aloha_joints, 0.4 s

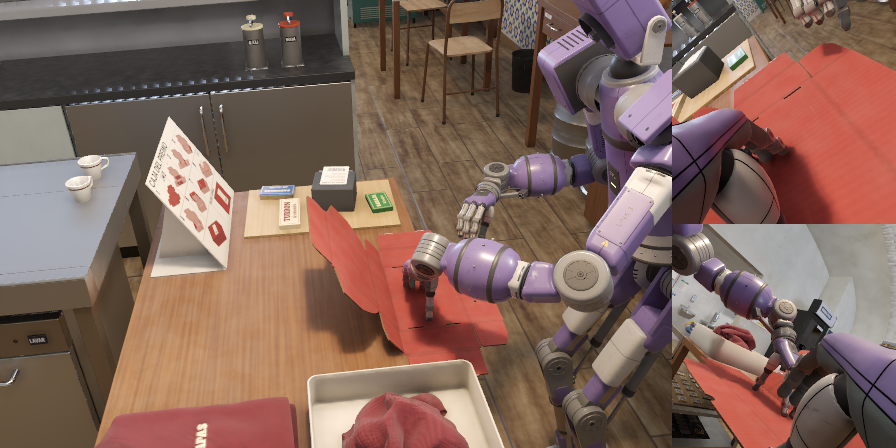R joints -11 12 15 114 100 -63 -82, 304 -130 872, 34 62 -70, 49 52 70, 51, tips 15 13 125, 21 78 126, 5 79 126, -12 79 122. L joints 61 28 -56 81 79 -64 -57, 473 42 835, 3 -2 -100, -2 100 -2, 96, tips 15 13 123, 26 -102 126, 3 -107 125, -13 -107 122. Torso joints 486. Base. Camera 733 1216 1764, -5 -86 -52, -99 10 -6
[1.058, 0.491, -0.976, 1.409, 1.370, -1.115, -0.989, 1.00, 0.015, 0.013, 0.123, 0.026, -0.102, 0.126, 0.003, -0.107, 0.125, -0.013, -0.107, 0.122, -0.191, 0.211, 0.253, 1.981, 1.748, -1.099, -1.438, 0.53, 0.015, 0.013, 0.125, 0.021, 0.078, 0.126, 0.005, 0.079, 0.126, -0.012, 0.079, 0.122, 0.486, 0.000, 0.000, 0.000]

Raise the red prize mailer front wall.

[1.083, 0.456, -0.997, 1.339, 1.379, -1.163, -0.987, 1.00, 0.015, 0.013, 0.123, 0.023, -0.103, 0.125, 0.004, -0.107, 0.126, -0.013, -0.107, 0.122, -0.153, 0.198, -0.015, 1.788, 1.958, -0.852, -1.910, 0.46, 0.015, 0.015, 0.125, 0.021, 0.075, 0.126, 0.004, 0.075, 0.126, -0.012, 0.075, 0.122, 0.486, 0.000, 0.000, 0.000]
